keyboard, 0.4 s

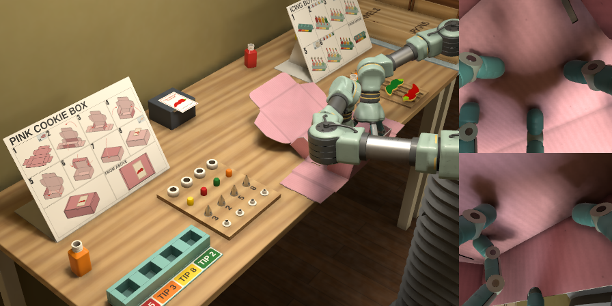R 443 1095 1530, 3 93 -35, 91 -17 -37, 80, tips 0 -48 146, 41 22 147, -42 25 147. L 341 1112 1502, 0 100 0, -69 0 -73, 60, tips 0 37 139, 35 -19 140, -32 -19 139. Base. Camera 1123, 1 59 81, 100 -1 0

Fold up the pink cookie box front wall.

R> d1 s2 e1 z8 index 0 1 0 L> d1 r1 s1 e1 thumb 0 2 -1 index -2 0 -1
